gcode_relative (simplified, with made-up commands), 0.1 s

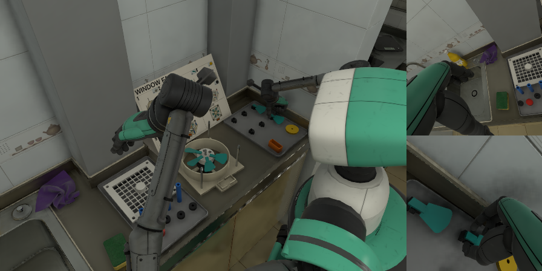R 376 -621 810, 0 0 -100, -29 -96 0, 13, tips 15 27 125, 15 67 126, 6 44 74, -10 40 66, -21 39 60. L 424 172 1247, 0 0 -100, -100 0 0, 96, tips 15 12 123, 21 -106 124, 4 -106 125, -13 -107 122, -28 -104 102. Base. Camera 110 507 1719, 36 -63 -69, -87 -49 1

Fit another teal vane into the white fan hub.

T1 G91 G1 X0.0 Y0.0 Z0.0 A0.0 B0.0 C0.0 S13.0
